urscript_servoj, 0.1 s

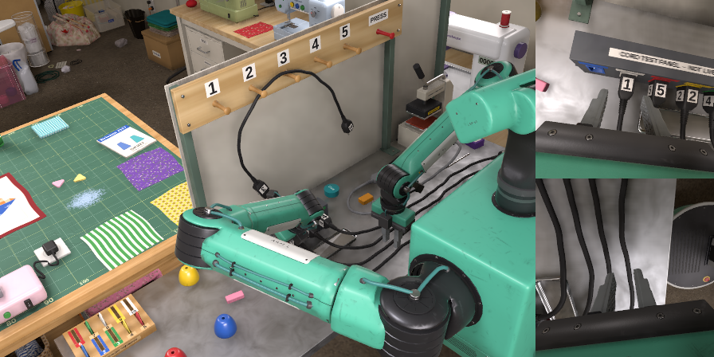R joints 93 44 -122 122 -105 64 -13, 450 -196 62, 1 -1 -100, -100 -6 -1, 26. L joints 94 20 -118 101 -125 61 -85, 633 42 103, 50 -2 -87, -4 -100 0, 48. Torso joints 674. Base. Camera -234 718 1127, 65 -48 -59, -65 -75 -10
servoj([1.6239, 0.7680, -2.1231, 2.1221, -1.8370, 1.1220, -0.2204]) # right
rq_move(194) # right
servoj([1.6434, 0.3471, -2.0566, 1.7665, -2.1881, 1.0720, -1.4866]) # left
rq_move(145) # left
set_torso([0.674])
set_base([0.000, 0.000, 0.0000])

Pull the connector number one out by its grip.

servoj([1.6237, 0.7658, -2.1217, 2.1189, -1.8355, 1.1224, -0.2214]) # right
servoj([1.6425, 0.3516, -2.0583, 1.7693, -2.1911, 1.0703, -1.4865]) # left
set_base([0.000, 0.000, 0.0003])
